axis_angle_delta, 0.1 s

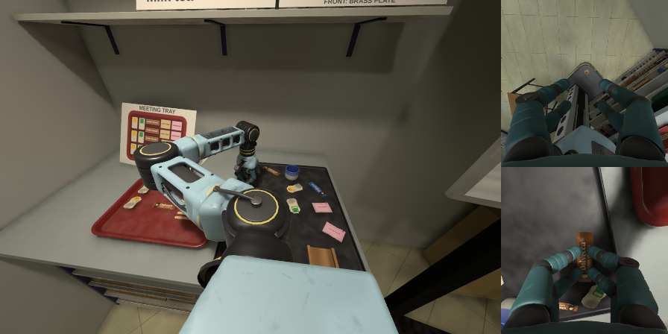R 139 -629 833, 0 0 -100, 95 -32 0, 5, tips 19 -10 130, 19 11 130, -19 11 130, -19 -10 130. L 265 288 1070, 0 1 -100, 71 -70 0, 40, tips 19 28 131, 19 -28 131, -19 -28 131, -19 28 131. Base. Head -83 37. Camera 62 -87 1310, 10 -79 -60, -99 -12 0

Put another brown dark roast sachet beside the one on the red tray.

right position: 0.0 0.1 2.5; rotation: 0.25 -0.89 -0.37 0.1; gripper: 0.0; thumb: 0.0 0.5 -0.2; index: 0.0 -0.8 -0.3; middle: 0.0 -0.8 -0.3; ring: 0.0 0.8 -0.3
left position: 0.0 0.0 0.0; gripper: 4.0; thumb: 0.0 0.0 0.0; index: 0.0 0.0 0.1; middle: 0.0 0.0 0.1; ring: 0.0 0.0 0.1
